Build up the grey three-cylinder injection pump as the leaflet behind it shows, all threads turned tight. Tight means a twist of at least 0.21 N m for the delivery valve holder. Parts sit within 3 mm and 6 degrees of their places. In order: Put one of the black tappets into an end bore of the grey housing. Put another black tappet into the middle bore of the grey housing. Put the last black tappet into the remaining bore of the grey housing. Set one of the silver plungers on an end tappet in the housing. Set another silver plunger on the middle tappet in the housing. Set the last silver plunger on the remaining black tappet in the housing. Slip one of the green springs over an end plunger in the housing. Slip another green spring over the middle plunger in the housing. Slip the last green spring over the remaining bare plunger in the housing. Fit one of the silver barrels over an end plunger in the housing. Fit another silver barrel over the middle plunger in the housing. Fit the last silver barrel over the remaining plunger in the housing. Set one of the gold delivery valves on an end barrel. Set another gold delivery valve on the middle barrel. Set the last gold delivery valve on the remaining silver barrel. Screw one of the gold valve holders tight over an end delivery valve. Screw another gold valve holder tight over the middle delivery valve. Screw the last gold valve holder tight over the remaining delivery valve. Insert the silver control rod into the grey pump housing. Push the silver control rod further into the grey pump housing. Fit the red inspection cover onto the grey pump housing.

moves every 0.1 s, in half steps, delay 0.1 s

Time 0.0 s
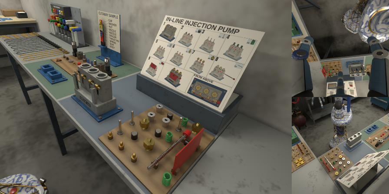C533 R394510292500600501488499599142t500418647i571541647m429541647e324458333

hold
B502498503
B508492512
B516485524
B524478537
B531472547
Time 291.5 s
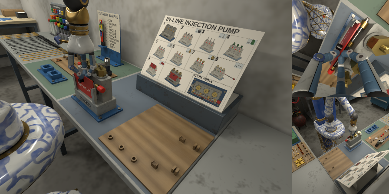C533 R447571390496600498571504570004t500489647i508506645m494506646e418459334

Rt500497500i502501500m496502500
Rt500497500i502500501m495501500
Ri502500502
Rm497500501
Ri501500501
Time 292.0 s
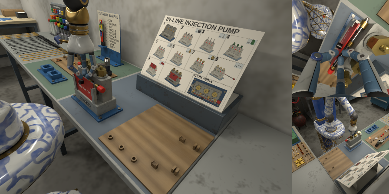C533 R447571390496600498571504570011t500486646i511507646m489507646e418459334

hold
hold
R501470498m499500500
R499440497t500497500i503501500m496502500
R489424488t500491500i508504500m492504500
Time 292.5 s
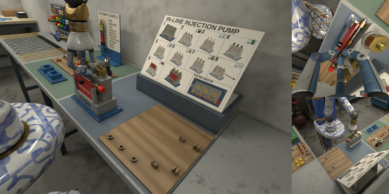C533 R447566390496600498571504570013t500486646i512507647m487507647e417459332

R481422481t500487500i512507500m489506500
R471426472
R465434466
R470450470e486502445
R479466479
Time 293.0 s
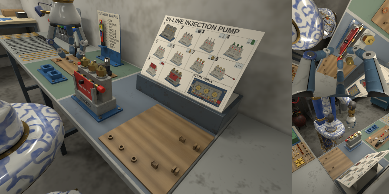C533 R440547383497600499571503570039t500473646i524514647m476513647e410457315

R489482488
hold
hold
R500500500
hold
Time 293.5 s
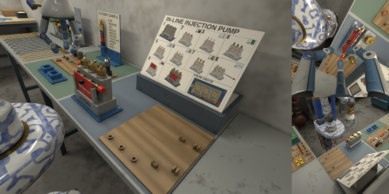C533 R438543381496600498571504570040t500472646i524514647m476514647e409458310

hold
hold
hold
hold
hold
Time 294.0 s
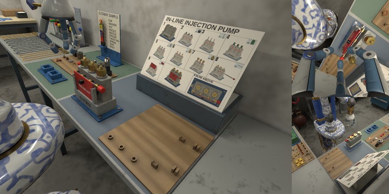C533 R438543381496600498571504570040t500472646i524514647m476514647e409458310

hold
hold
hold
hold
hold
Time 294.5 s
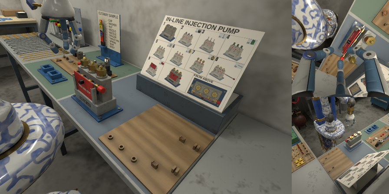C533 R438543381496600498571504570040t500472646i524514647m476514647e409458310

done
